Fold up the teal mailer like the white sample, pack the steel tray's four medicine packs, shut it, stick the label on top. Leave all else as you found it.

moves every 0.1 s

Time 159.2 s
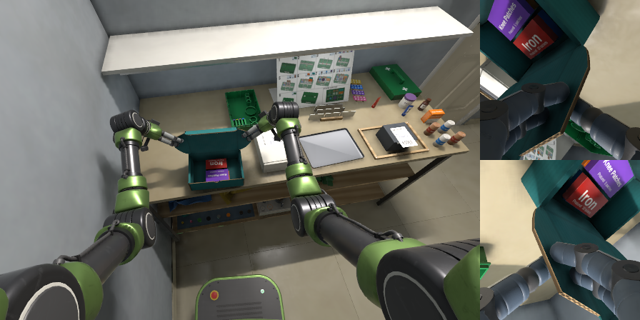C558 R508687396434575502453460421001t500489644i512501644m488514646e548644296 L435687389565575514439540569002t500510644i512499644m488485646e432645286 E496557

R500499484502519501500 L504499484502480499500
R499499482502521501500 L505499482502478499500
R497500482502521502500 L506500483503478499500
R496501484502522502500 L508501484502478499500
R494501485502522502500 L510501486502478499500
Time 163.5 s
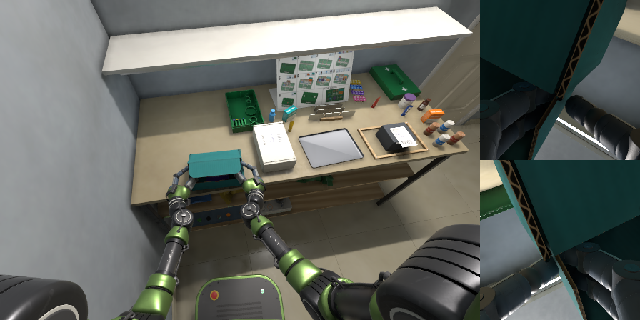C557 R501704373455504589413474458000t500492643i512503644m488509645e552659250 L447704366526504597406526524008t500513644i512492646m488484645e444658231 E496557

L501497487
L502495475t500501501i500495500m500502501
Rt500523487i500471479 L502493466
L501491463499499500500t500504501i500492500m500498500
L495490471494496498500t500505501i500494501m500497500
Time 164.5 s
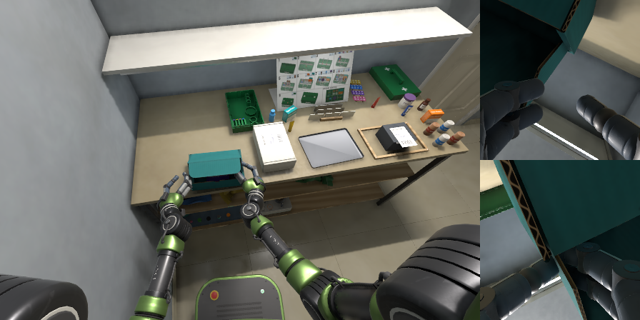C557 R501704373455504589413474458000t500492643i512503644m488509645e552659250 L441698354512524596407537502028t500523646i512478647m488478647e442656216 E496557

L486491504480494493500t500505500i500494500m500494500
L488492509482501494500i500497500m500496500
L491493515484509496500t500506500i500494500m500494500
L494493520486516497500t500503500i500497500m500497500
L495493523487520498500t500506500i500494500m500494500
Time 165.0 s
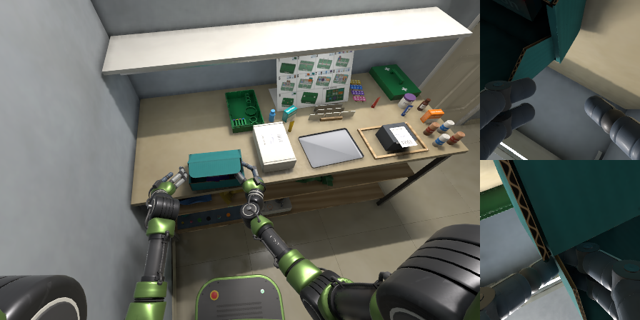C557 R501704373455504589413474458000t500491643i512502644m488509645e552659250 L436696358520545587410543498040t500529646i512472647m488472647e445657223 E496557

L496492524488522498500t500503500i500497500m500497500
Ri500470477 L496492525489522498500t500506500i500494500m500494500
L496492525489523498500t500503500i500497500m500497500
L496492525489523498500t500506500i500494500m500494500
L496492525488523498500t500503500i500497500m500497500
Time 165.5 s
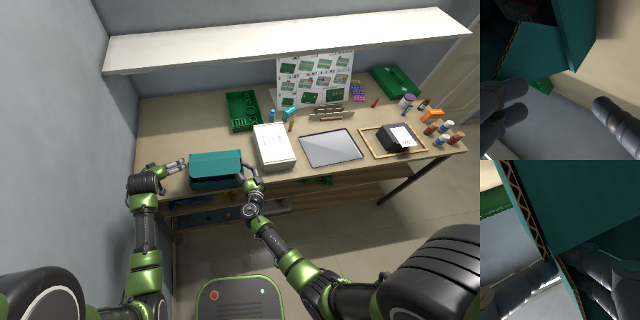C557 R501704373455504589413474458000t500491643i512502644m488509645e552659250 L435694368545556569414547518053t500536646i512466647m488466647e444659240 E496557

Rt500522489i500469476 L496491524488523498500t500506500i500493500m500493500
L496491524488523498500t500503500i500496500m500496500
L499492524489522498500t500507500i500493500m500493500
L503494525489522497500t500503500i500497500m500497500
L512498524491522496500t500506500i500494500m500494500
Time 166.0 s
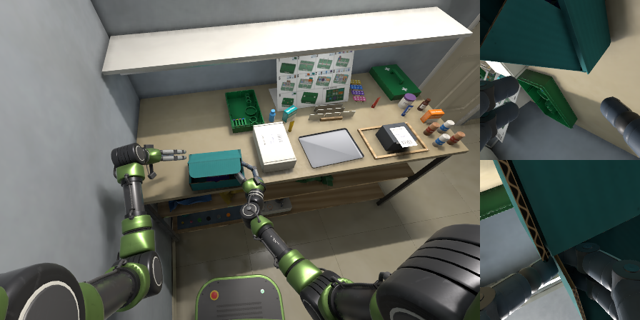C557 R501704372455504589413474458000t500491644i512502644m488509645e553659250 L435691376563563546422553533066t500542646i512459647m488459647e438656262 E496557

L520501524492522495500m500496500
L527503523493521494500t500507500i500493500m500493500
L530504524493521493500t500504500i500496500m500496500
L531506524493521493500t500505500i500495500m500495500
Ri500469475m500483493 L530507523494520493500
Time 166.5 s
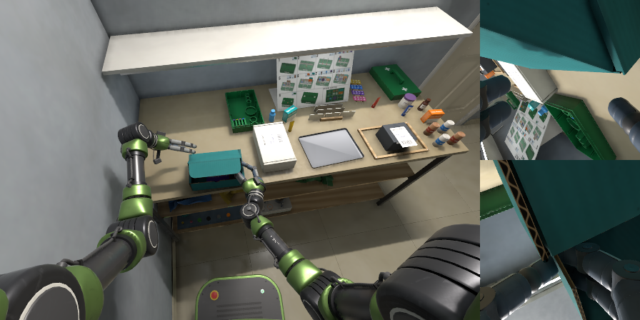C557 R501704372455504589413474458000t500491644i512502644m488509645e553659250 L446693386579560516441564549081t500550646i512452647m488452647e433647283 E496557

L524509515496515495500
L518511506
L513514498499503499500
L510515494
R501501499 L510515494
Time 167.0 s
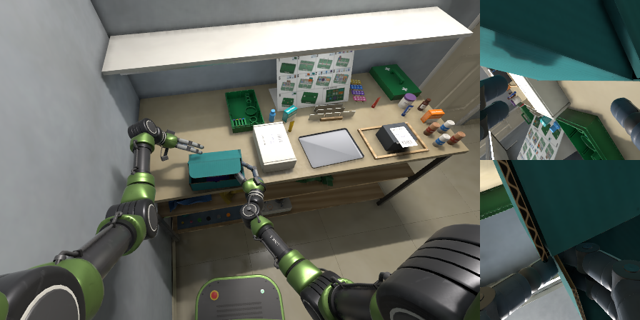C558 R501704372455503589413474458000t500491644i512502644m488509646e553659250 L452698388582557506449568553083t500551646i512450647m488450647e433642292 E496557

Rt500517492i500475483m500488494 L509514494
Rt500506498i500491495m500496498 L507511496
Rt500499500i500501500m500501500 L504506497
Rt500498500i500502500m500502500
Rt500497500i500502500m500502500
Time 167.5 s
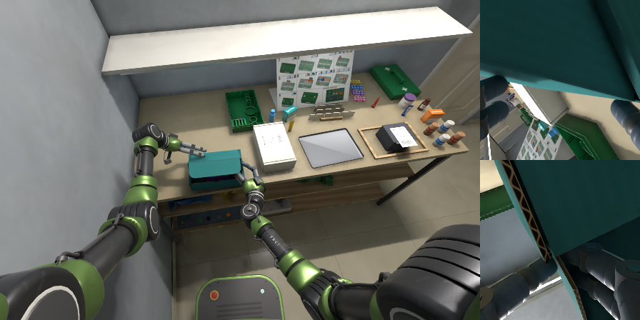C558 R501704372455504589413474457002t500489644i512505645m488512646e553659250 L454702387582557506449568552083t500551646i512450647m488450647e434643291 E496557

Rt500496500i500502499m500503500
Ri500502499
Rt500499500
R501498497i500504501
R503497486t500499501i500507502m500501500
R505495473t500498501i500507502m500501500
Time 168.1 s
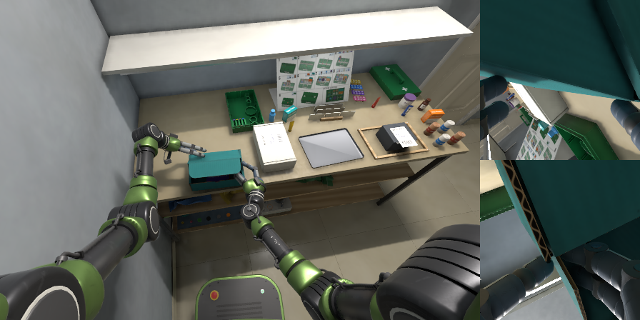C558 R501704371455504589413474457009t500486644i512509645m488514646e553659249 L454702387582557506449568552084t500551646i512450647m488450647e434643290 E496557

R507494462 Li500501500
R507492457498499500500t500495501i500506501m500504501
R502486452489499502500
R494479449477497503500t500495500i500505500m500505500
R482472450468495504500t500496500i500505500m500504500
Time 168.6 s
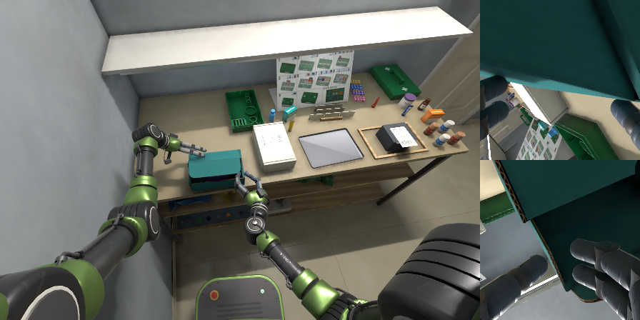C558 R503700355455512588414469460020t500481645i512517647m488518647e563658236 L454702387582557506449568552083t500551646i512450647m488450647e434643291 E496557

R471469454464492503500t500497500m500504500
R456469465463489501500t500496500i500505500m500505500
R444469476464485500500t500496500i500504500
R435469488465483499500t500495500i500505500m500505500
R432469497467482499500i500504500
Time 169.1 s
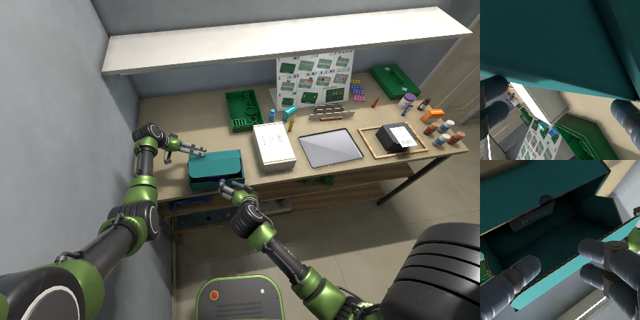C557 R487690342444549567419451469032t500475645i512524646m488524647e564658237 L454702387582557506449568552083t500551646i512450647m488450647e434642291 E496557

R436471508473486498500t500495500i500506500m500505500
R442474518479490497500i500504500
R449478526484495496500t500494500i500506500m500506500
R455481529487497495500t500496500i500504500m500504500
R469486523
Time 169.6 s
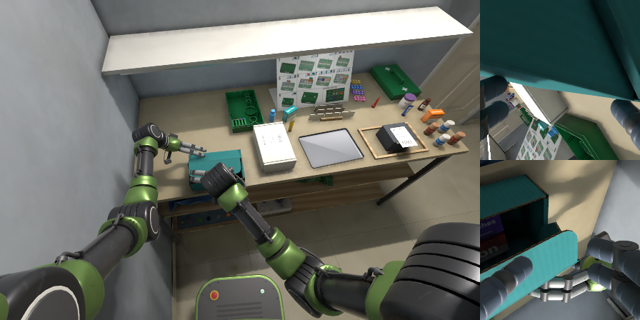C558 R464681348440568542420445474046t500468645i512531647m488531647e542657260 L454702387582557506449568552083t500551646i512450647m488450647e434643290 E496557

R483491514495499498500 Li500501500
R494496505
hold
R501499499
Li500501500
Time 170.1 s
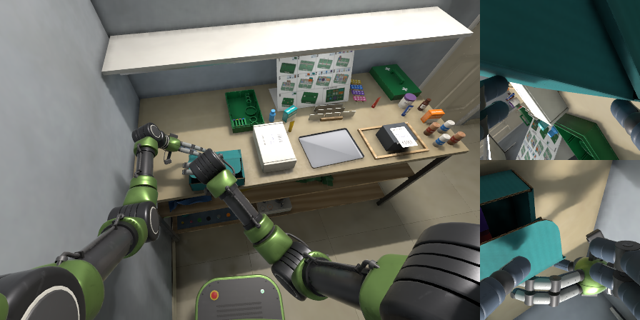C558 R460679351441571538420446476047t500467645i512532647m488532647e536655266 L454702387582557506449568552083t500551646i512451647m488450647e434643290 E496557

hold
hold
R501500499
R501501499 L502500499i500500499
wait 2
L501499499
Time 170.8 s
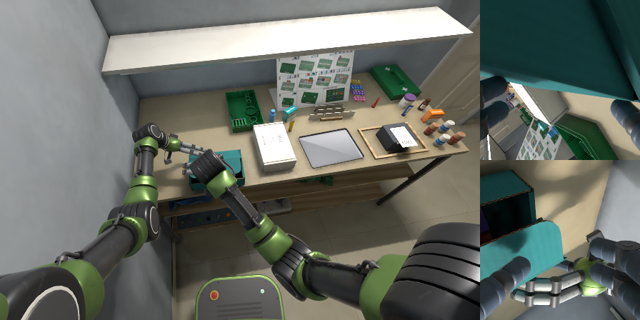C558 R460679351440571538420446475047t500467645i512532647m488532647e536655266 L454702387582557506449568552083t500551646i512450646m488450647e434643290 E496557

Li500500501
hold
L501499499
R501507500 L501501499
R501520500 L502505499
R501530501500501500500 L503507498500501500500
R501531503 L503507498
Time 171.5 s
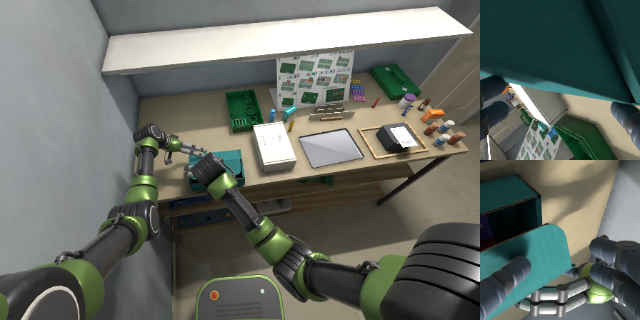C558 R460684351441571538420446476047t500467645i512532647m488532647e537655265 L454703387582557506449568552084t500551646i512449646m488450647e434642291 E496557

R500526506
R500522509 L501503499i500503501
R499519510 L501503499
R499518509t500497501 L500505499i500501500
R500518506 L501506499t500496500i500503500m500503500
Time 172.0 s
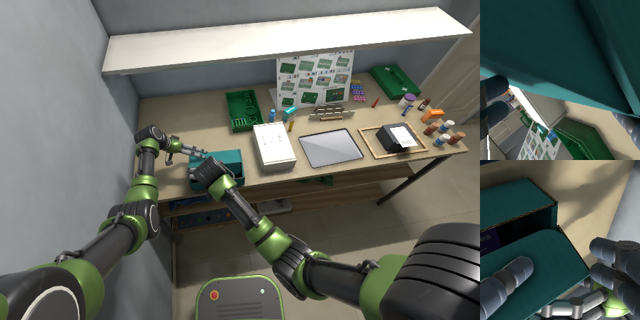C557 R459694355441571539419446476045t500469645i512532647m488532647e537655266 L455705387582557505449568553084t500551646i512450647m488450647e434642292 E496557

R500518502t500496501 L501508499t500493500i500505500m500506500
R501518500t500495501 L501510499t500491500i500508500m500507500
R501517498 L501511498t500495500i500506500m500504500
R501513497 L501511497t500496500i500506500m500503500
R501509496t500496500 L501511497t500499500i500504500m500501500
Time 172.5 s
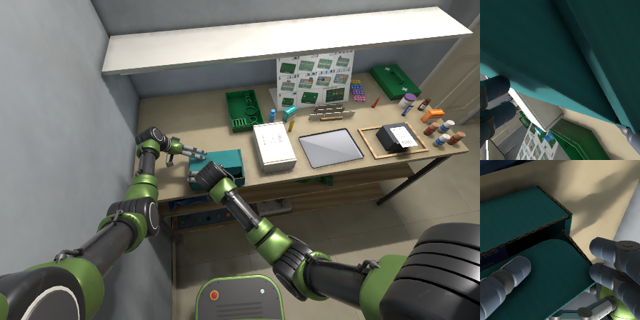C558 R459700355441571539419446476047t500467646i512532647m488532647e537655266 L455708387582557505450568553074t500545646i512452647m488457647e434641293 E496557

R501505494 L501511497t500501500i500504500m500499500
R502500493 L501511497i500504500
R501498493 L502512496t500502500i500505500m500498500
L502512496m500498500
R503492492 L502512497i500506501
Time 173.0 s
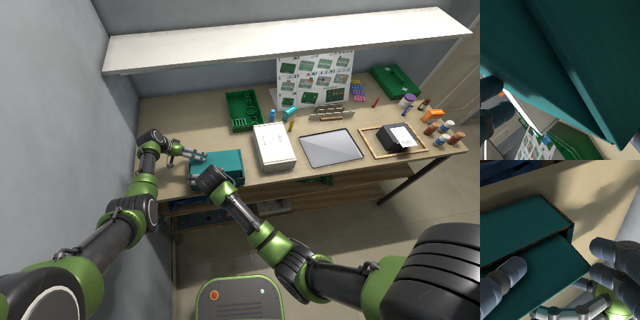C557 R460701352441571539419446477051t500464646i512532647m488532647e538656264 L454711387583556505450569553079t500548646i512447646m488455647e433640295 E496557

R506483484t500501500 L502511497
R510472483 L502510497m500499500
R514464491t500502500 Lt500501500
R515466505499503502500t500502500
R512477516497510504500t500502500
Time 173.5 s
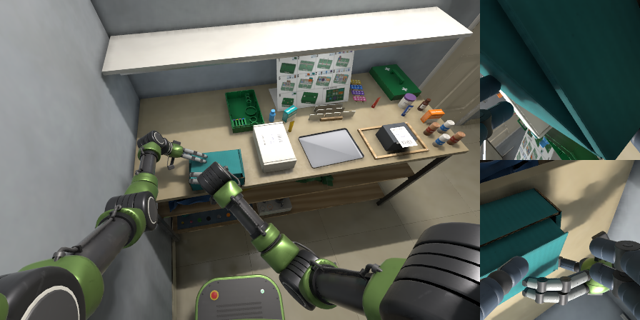C557 R464691350441570539420445478049t500466646i512532647m488532647e541657261 L454713387582556505450569553082t500549646i512445646m488454647e433639296 E496557

R509489523495516507500 Li500508501
R506497525494520509500
R506499525493521510500
R507500525493521510500 Lm500499500
R507505521494518508500
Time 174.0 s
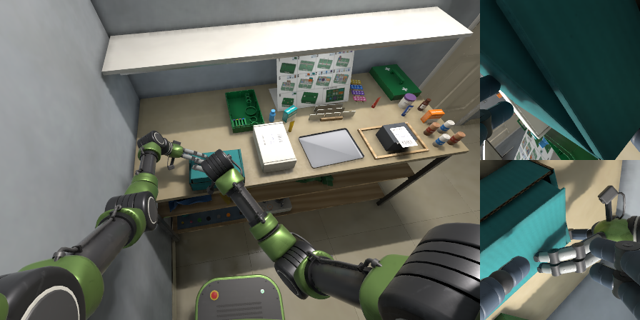C558 R466689360444567549424435503048t500466646i512532647m488532647e538655267 L454714387582556505450569553082t500549646i512445646m488454647e433639296 E496557

R505514514
R503523507
R502528502499502501500
R502530501
R502531500
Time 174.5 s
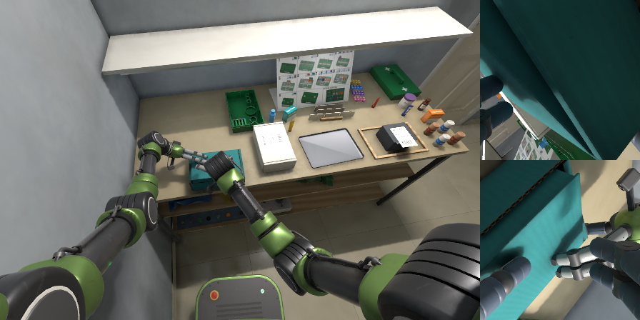C558 R467698363446567551427433511047t500468645i512532647m488532647e538655268 L454714387582557505450568553081t500549646i512448646m488454647e433639295 E496557

R502526500
R502517499
Rt500498500 Lt500502500i500498500m500496500
R501503499t500497500
Rt500496501
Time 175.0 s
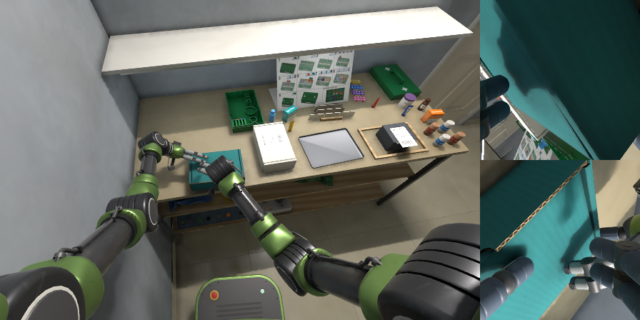C558 R467704363446567551427433511045t500470645i512532647m488532647e538655268 L455714387582557505449568553082t500551646i512451647m488451647e433639295 E496557

Rt500495501 L501499499t500501500
Rt500494501
R502494498 L499491501
R504481495t500493501 L496477503
R518472493501504502500t500500501i500499500m500498500 L489460505
R539469492503510505500t500509499i500495499m500494499 L482447505t500499500
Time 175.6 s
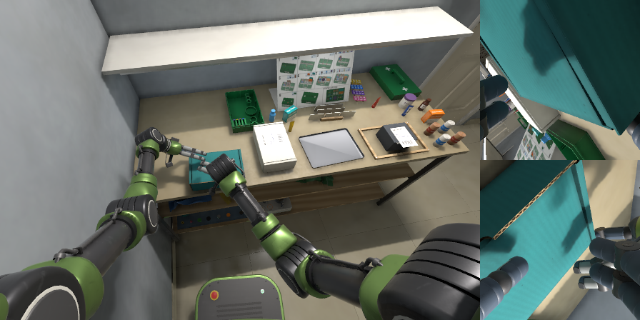C558 R469700362446567551427433511049t500465646i512532647m488531647e539655267 L454709387582557505449568553084t500552646i512450647m488450647e433640293 E496557

R560478492505515508500t500519496i500488498m500488498 L479449501499498504500t500502500i500497500m500497500
R574489494505516509500t500504500i500496500m500497500 L481460495495494511500
R580497495505515509500t500506499i500494500m500494499 L486474489492489517500t500505500i500495500m500495500
R582503497504514508500t500497502i500500501m500500501 L491482484489486520500
R582506497504514508500t500501501i500496501m500497501 L494487480487485521500t500505500i500495500m500495500
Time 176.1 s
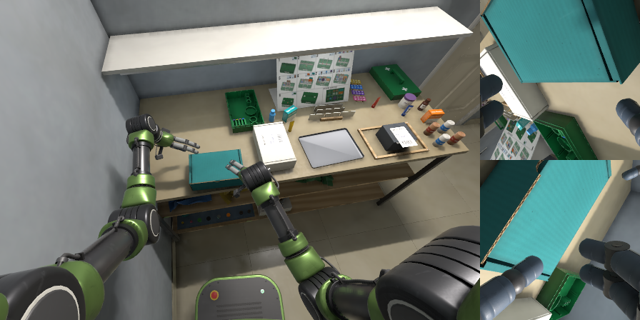C558 R498695361451557566439424521029t500477645i512524646m488523646e552658252 L446694385570571508433562541093t500556646i512446647m488446647e434644289 E496557

R582507497504513508500t500504499i500497499m500497499 L495487478487485520500
R581507497504513508500t500501500i500498500m500498500 L495488477486485520500t500505500i500494500m500494500
R581508497504513507500t500505499i500496499m500496499 L496488476486485520500
R581508497504513507500t500510497i500492498m500492498 L496488476486485521500t500508500i500492500m500492500
R581509497504513507500t500501500i500499500m500499500 L496488477486485521500t500512501i500487500m500487500
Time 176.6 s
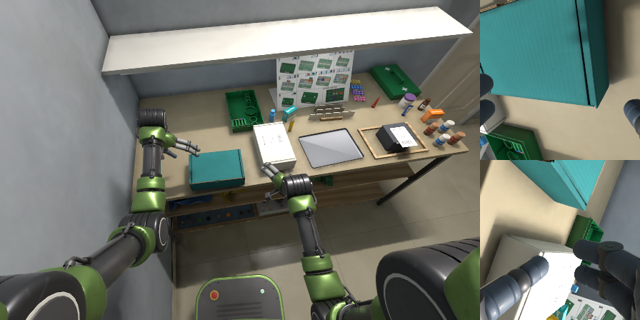C557 R530698360458549576452417527015t500485643i512517645m488517645e556658238 L443690376546588506412545514110t500564646i512437647m488437647e440646286 E496557

R581509497504513507500t500496501i500502501m500502501 L497490481488487517500t500512500i500487499m500487499
R581509497504513507500 L498494487492492511500t500509499
R581510497504513507500 Lt500504499i500497500m500497500
R580509497504513507500t500498501 Li500499500
R580509497504513507500 L500499499
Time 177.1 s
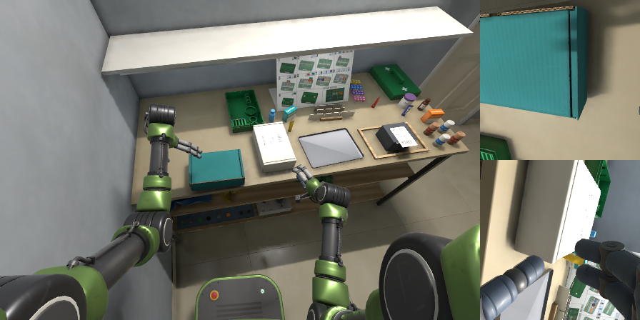C558 R562702360466541585466411529025t500478645i512520646m488520646e551658234 L442689372535594502406535502126t500575645i512426646m488425647e442646286 E496557

R580509497504513507500
R581509498503513507500
R581509497503513507500 L500499499
R581509498503512507500
R580509497504512508500
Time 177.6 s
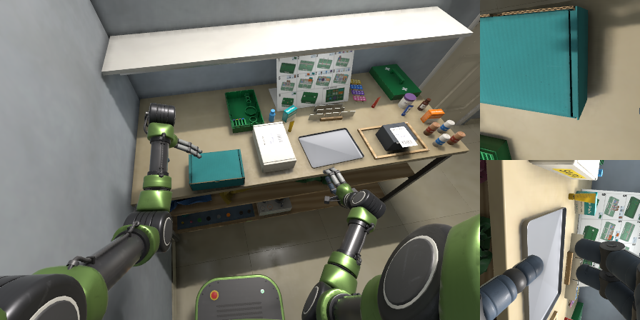C558 R594705360477534591480407529025t500478646i512520646m488520646e552659243 L442689372535594501406535502126t500575645i512426647m488426647e442646286 E496557

R580509497504512508500
R580509497503513508500
R581508498503513507500
R581508498503513507500
R567507498503511506500
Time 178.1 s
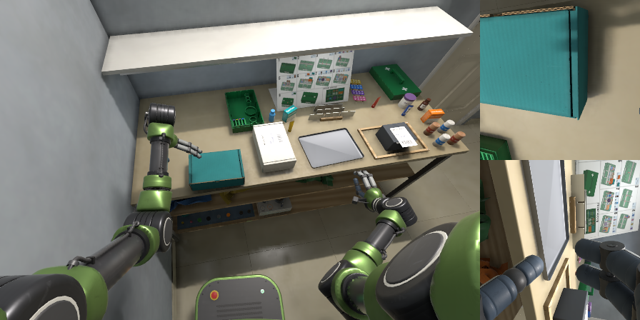C558 R626709359489527596495404527025t500478646i512520646m488520646e564658256 L442689372535594501406535502126t500575645i512426647m488426647e442646286 E496557

R544504498
hold
hold
R500499498
hold
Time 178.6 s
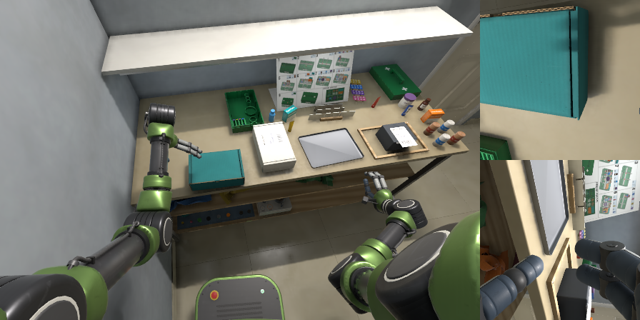C558 R634710359493526596498403526025t500478646i512520646m488520646e571656259 L442689372535594501406535502126t500575645i512426647m488426647e442646286 E496557

hold
hold
hold
R498498499 L498500499
hold
hold
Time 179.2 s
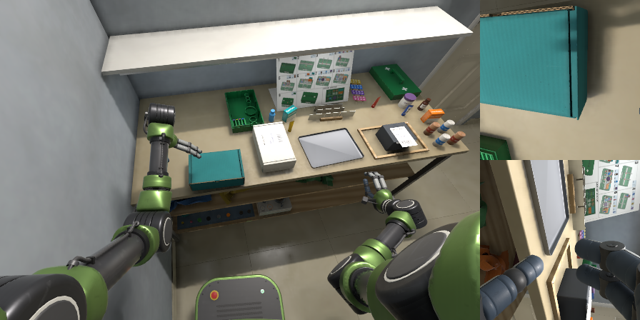C558 R633710359493526596498403526025t500478646i512520646m488520646e570656259 L442689372535594501406535502126t500575645i512426647m488426647e442646286 E496557

hold
hold
hold
B501495501
B502486503
B503475505
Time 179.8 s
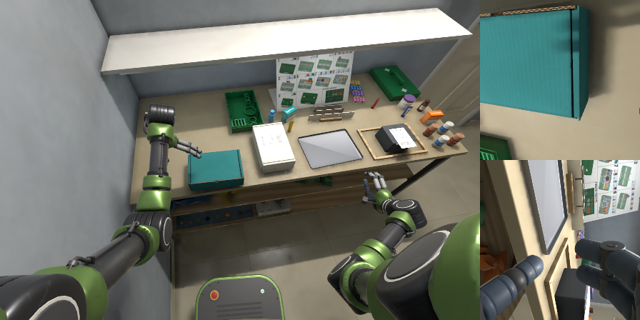C557 R634709359493526596498403526025t500478646i512520646m488520646e571656259 L443689373535594501406535502126t500575645i512426647m488426647e443646286 E496557

B504465506
B506456508
B507448510
B508442511
B508438511
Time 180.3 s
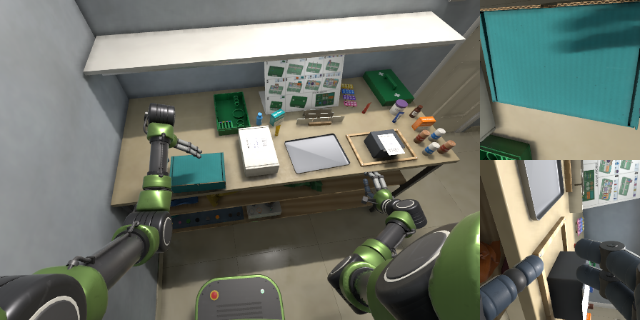C558 R633710359493526596498403526025t500478646i512520646m488520646e567656258 L442689373535594501406535502126t500575645i512426647m488426647e439646286 E496557

B509436512
B509436513
B509437512
B509439511
B508443511
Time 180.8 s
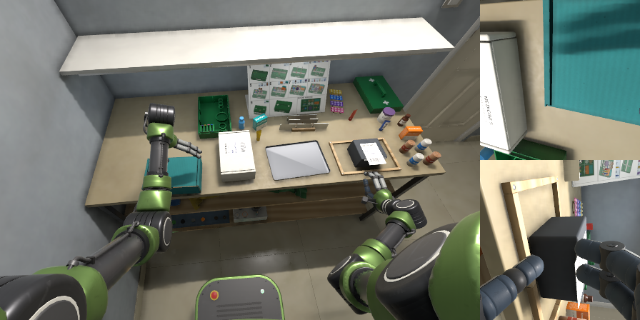C558 R633710359493526596498403526025t500478646i512520646m488520646e567656258 L441689372535594501406535502126t500575645i512426647m488426647e439646286 E496557

B507450510
B505458508
B504466506
B503475505
B502486503
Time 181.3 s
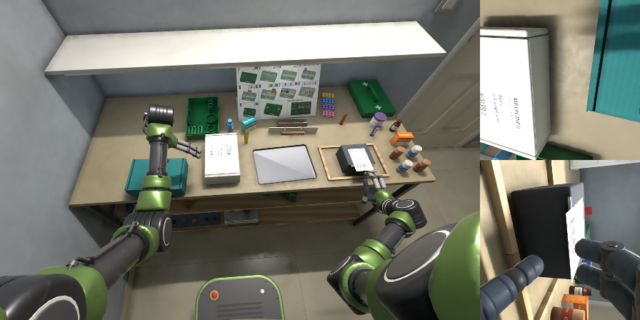C558 R632710359493526596498403526025t500478646i512520646m488520646e568656258 L441689372535594501406534502126t500575645i512426647m488426647e440646286 E496557

hold
hold
hold
hold
hold
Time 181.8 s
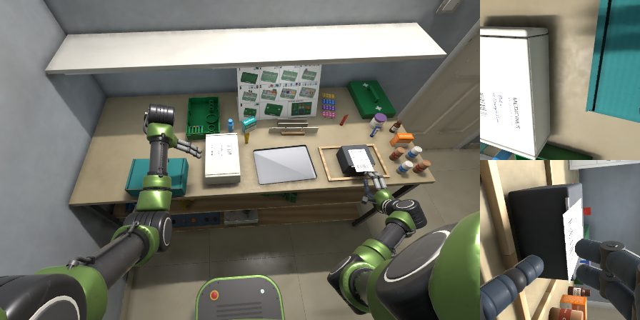C558 R634709359493526596498403526025t500478646i512520646m488520646e571656259 L442689372535594501406535502126t500575645i512426647m488426647e443646286 E496557

hold
hold
hold
hold
hold
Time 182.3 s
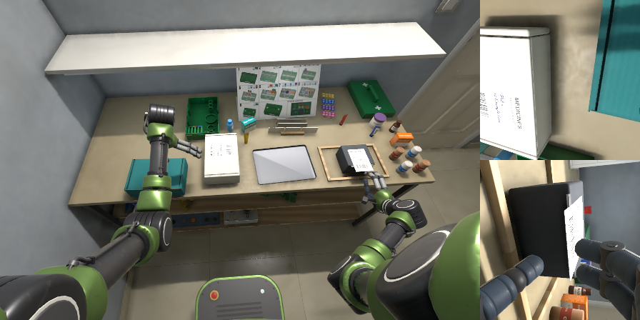C558 R633710359493526596498403526025t500478646i512520646m488520646e570656259 L442689372535594501406535502126t500575645i512426647m488426647e442646286 E496557

E494492
E485481
E481476
hold
hold
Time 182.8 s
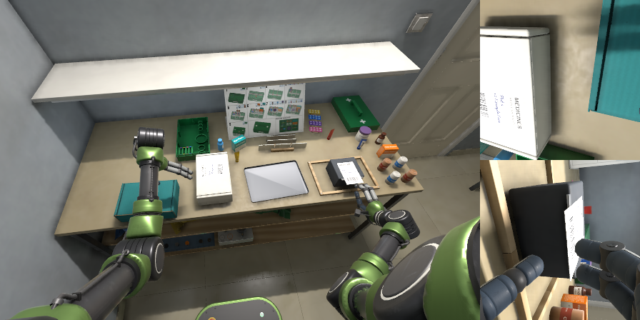C553 R625711366487526596497403526025t500478646i512520646m488520646e568658262 L433690368535594503406535497126t500575645i512426647m488426647e439647282 E493553

hold
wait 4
R500498498
R501497498
hold
hold
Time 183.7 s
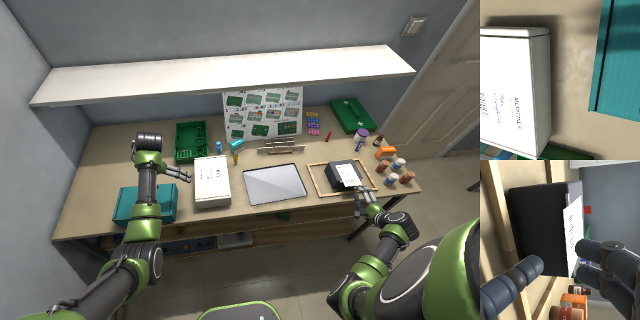C552 R624711367486526596497403526025t500478646i512520646m488520646e568658263 L432691367535594504406535496126t500575645i512426647m488426647e438648281 E492552

hold
hold
R498499509500501500500
R496500519
R495500527
R495500529
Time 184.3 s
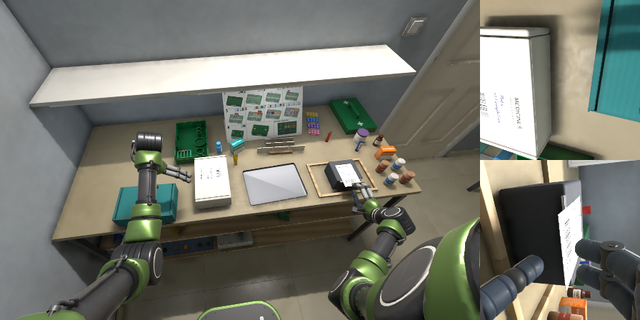C552 R624711372487526596497403526025t500478646i512520646m488520646e569657265 L432691367535594504406535496126t500575645i512426647m488426647e438648281 E492552

R497499521
R498499512
hold
Rt500504500i500496500m500496500
R499499499t500505500
